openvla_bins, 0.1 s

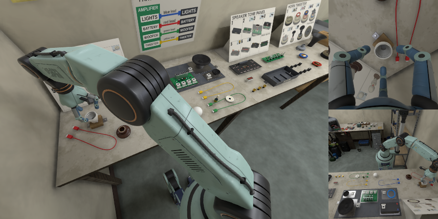R -357 9 567, 0 57 82, -78 52 -36, 68, tips 0 -42 146, 36 21 147, -37 21 147. Base. Head -23 56. Camera 587, 0 -56 -83

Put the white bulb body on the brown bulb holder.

127 130 132 128 128 128 123 128 128 128 128 128 128 128 128 128 128 128 128 128 128
